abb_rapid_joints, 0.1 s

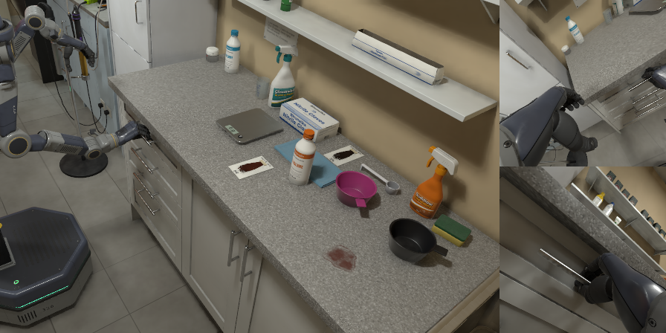R joints -76 -4 61 57 -158 -38 164, 543 -161 783, 82 1 -57, 57 1 82, 0, tips 15 46 122, 23 48 124, 5 46 123, -11 43 120, -27 49 108. L joints -3 9 -18 131 -8 -100 20, 398 105 1002, 5 -9 -99, -100 -1 -5, 72, tips 15 -3 124, 21 -90 125, 4 -90 125, -12 -91 121, -28 -92 108. Torso joints 639. Base. Camera -44 -1511 1797, 52 59 -62, 80 -59 10
T_ROB_R: MoveAbsJ [-75.6,-3.8,61.3,57.4,-157.5,-38.3,164.5], vmax, fine, tool0;
T_ROB_R: g_MoveTo 0.0;
T_ROB_R: Set_thumb [15.2,46.4,121.6];
T_ROB_R: Set_index [23.2,48.3,123.9];
T_ROB_R: Set_middle [5.1,46.0,122.6];
T_ROB_R: Set_ring [-11.3,42.6,119.7];
T_ROB_R: Set_little [-26.7,49.0,108.4];
T_ROB_L: MoveAbsJ [-3.1,9.2,-18.3,130.6,-7.6,-100.3,20.3], vmax, fine, tool0;
T_ROB_L: g_MoveTo 72.0;
T_ROB_L: Set_thumb [15.0,-3.4,124.3];
T_ROB_L: Set_index [21.0,-90.4,125.1];
T_ROB_L: Set_middle [3.8,-90.4,125.0];
T_ROB_L: Set_ring [-12.0,-90.9,121.4];
T_ROB_L: Set_little [-27.7,-92.3,108.1];
Set_torso [639.0];
Set_base [0.0,0.0,0.0];

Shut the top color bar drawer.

T_ROB_R: MoveAbsJ [-76.0,-4.8,59.9,58.4,-153.7,-37.9,162.3], vmax, fine, tool0;
T_ROB_R: g_MoveTo 0.5;
T_ROB_R: Set_thumb [19.2,72.3,106.8];
T_ROB_R: Set_index [19.5,35.3,117.3];
T_ROB_R: Set_middle [5.1,41.8,120.3];
T_ROB_R: Set_little [-26.0,48.3,108.4];
T_ROB_L: MoveAbsJ [-3.1,9.4,-18.3,130.3,-7.5,-100.2,20.3], vmax, fine, tool0;
T_ROB_L: g_MoveTo 72.6;
T_ROB_L: Set_thumb [15.1,-3.3,124.3];
T_ROB_L: Set_middle [3.7,-90.8,125.0];
T_ROB_L: Set_ring [-12.1,-90.0,121.5];
T_ROB_L: Set_little [-27.7,-92.4,108.2];
Set_base [-0.2,0.0,0.0];
